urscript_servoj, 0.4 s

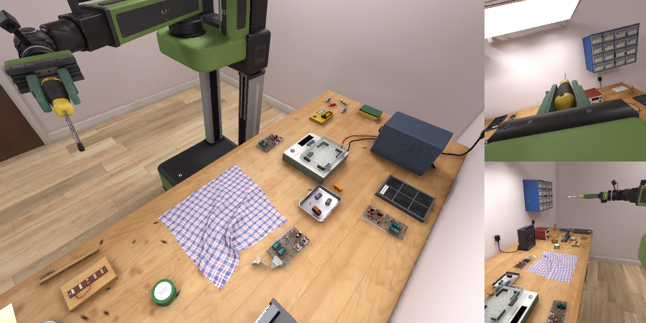R joints -20 53 86 -63 92, 619 453 431, 12 99 -6, 99 -12 0, 33. Torso joints 705. Camera 654 931 646, -51 -49 -70, -71 70 3
servoj([-0.3555, 0.053, 1.5058, -1.0917, 1.6000])
rq_move(179)
set_torso([0.705])

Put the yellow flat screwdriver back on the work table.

servoj([-0.3555, 0.054, 1.5042, -1.0925, 1.5988])
rq_move(201)
set_torso([0.698])
